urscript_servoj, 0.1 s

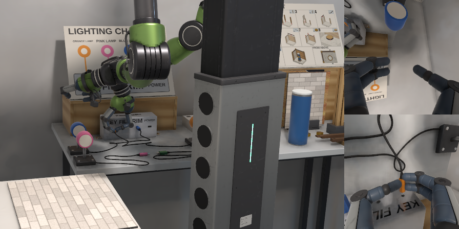R joints -34 24 47 -13 -89 -42, 481 56 40, 2 30 -95, 22 93 30, 2, tips 0 -9 125, 12 10 130, -12 12 131. L joints -20 -28 110 -70 -64 -31, 447 230 200, 82 2 -58, 6 99 12, 43, tips 0 31 129, 12 -30 131, -12 -30 130. Torso joints 811. Base. Camera -1281 1110 644, 78 -58 -25, -59 -81 4
servoj([-0.5884, 0.4109, 0.8185, -0.2340, -1.5522, -0.7274]) # right
rq_move(250) # right
set_thumb([0.000, -0.009, 0.125]) # right
set_index([0.012, 0.010, 0.130]) # right
set_middle([-0.012, 0.012, 0.131]) # right
servoj([-0.3565, -0.4922, 1.9238, -1.2289, -1.1093, -0.5467]) # left
rq_move(167) # left
set_thumb([0.000, 0.031, 0.129]) # left
set_index([0.012, -0.030, 0.131]) # left
set_middle([-0.012, -0.030, 0.130]) # left
set_torso([0.811])
set_base([0.000, 0.000, 0.0000])

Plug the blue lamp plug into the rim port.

servoj([-0.5714, 0.4365, 0.7783, -0.2339, -1.5387, -0.7424]) # right
rq_move(255) # right
set_thumb([0.000, 0.005, 0.116]) # right
set_index([0.012, -0.003, 0.122]) # right
set_middle([-0.012, -0.002, 0.122]) # right
servoj([-0.3597, -0.4926, 1.9256, -1.2285, -1.1126, -0.5465]) # left
set_thumb([0.000, 0.030, 0.129]) # left
